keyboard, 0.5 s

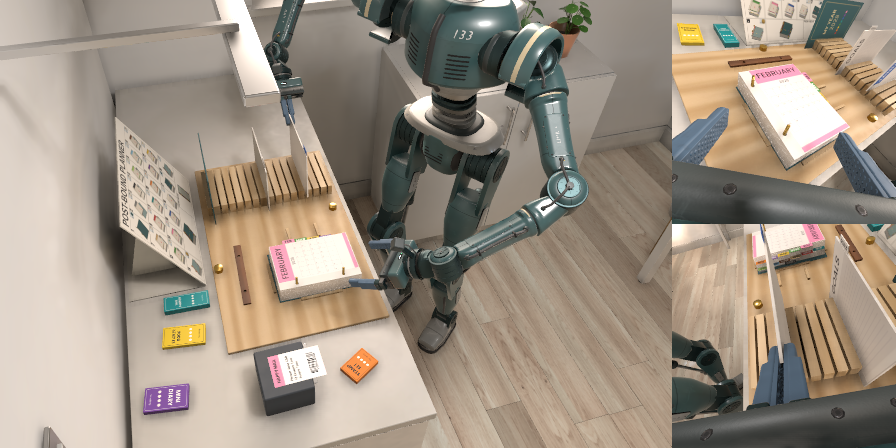R -118 1030 1419, 22 60 -77, -96 0 -28, 3. L 86 1050 889, -79 46 39, 41 -7 91, 110. Base. Camera 1199, 1 72 70, 100 -2 0

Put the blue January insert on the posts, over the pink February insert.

R> d5 r118 s18 k8 l2 x2
